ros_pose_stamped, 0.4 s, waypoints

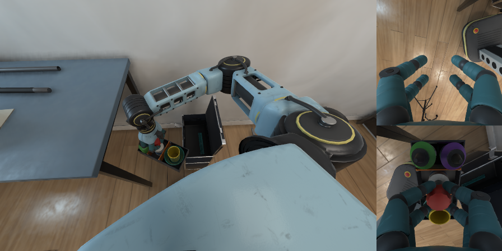R 356 -27 708, 0 0 -100, 56 -83 0, 9, tips 20 -13 128, 19 13 130, -19 14 130, -19 -15 130. L 219 466 915, 0 -1 -100, -28 -96 1, 37, tips 19 26 132, 19 -26 131, -19 -26 131, -19 26 131. Base. Head -32 60. Camera 109 -34 1204, 43 -27 -87, -53 -85 0
right_pose: {position: {x: 0.3562, y: -0.0268, z: 0.7075}, orientation: {x: -0.957, y: -0.290, z: 0.000, w: 0.000}}
right_gripper: {position: 0.0091}
right_thumb: {thumb_x: 0.0197, thumb_y: -0.0126, thumb_z: 0.1284}
right_index: {index_x: 0.0186, index_y: 0.0126, index_z: 0.1296}
right_middle: {middle_x: -0.0186, middle_y: 0.0138, middle_z: 0.1299}
right_ring: {ring_x: -0.0186, ring_y: -0.0149, ring_z: 0.1295}
left_pose: {position: {x: 0.2192, y: 0.4656, z: 0.9154}, orientation: {x: 0.990, y: -0.143, z: 0.003, w: 0.003}}
left_gripper: {position: 0.0366}
left_thumb: {thumb_x: 0.0188, thumb_y: 0.0264, thumb_z: 0.1315}
left_index: {index_x: 0.0186, index_y: -0.0264, index_z: 0.1309}
left_middle: {middle_x: -0.0186, middle_y: -0.0263, middle_z: 0.1308}
left_ring: {ring_x: -0.0186, ring_y: 0.0262, ring_z: 0.1312}
base: {forward: 0.0000, left: 0.0000, turn_left: 0.000}
head: {pan: -0.555, tilt: 1.044}

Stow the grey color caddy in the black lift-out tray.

right_pose: {position: {x: 0.3861, y: -0.1251, z: 0.6669}, orientation: {x: -0.996, y: -0.090, z: 0.005, w: -0.002}}
right_gripper: {position: 0.0002}
right_thumb: {thumb_x: 0.0184, thumb_y: 0.0128, thumb_z: 0.1129}
right_index: {index_x: 0.0186, index_y: -0.0270, index_z: 0.0987}
right_middle: {middle_x: -0.0186, middle_y: -0.0265, middle_z: 0.0981}
right_ring: {ring_x: -0.0186, ring_y: 0.0257, ring_z: 0.0988}
left_pose: {position: {x: 0.2190, y: 0.4656, z: 0.9153}, orientation: {x: 0.990, y: -0.143, z: 0.003, w: 0.003}}
left_gripper: {position: 0.0369}
left_index: {index_x: 0.0186, index_y: -0.0267, index_z: 0.1310}
left_middle: {middle_x: -0.0186, middle_y: -0.0258, middle_z: 0.1309}
left_ring: {ring_x: -0.0186, ring_y: 0.0262, ring_z: 0.1313}
base: {forward: 0.0000, left: -0.0002, turn_left: 0.000}
head: {pan: -0.556, tilt: 1.045}
